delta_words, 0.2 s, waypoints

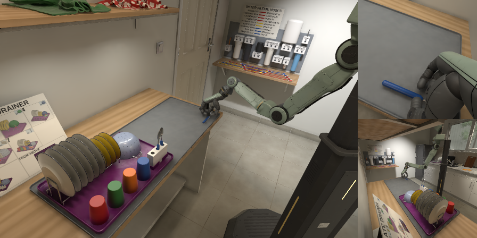R 253 708 1223, -4 93 -37, -86 16 48, 9, tips 22 37 128, 24 77 130, 8 52 89, -13 49 80. Base. Camera 726, 5 52 85, 100 -9 0

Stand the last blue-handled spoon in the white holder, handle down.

R left 1 down 11 near 1 tipaway 0t500500500i500500500m500500500r500500500 B500500500
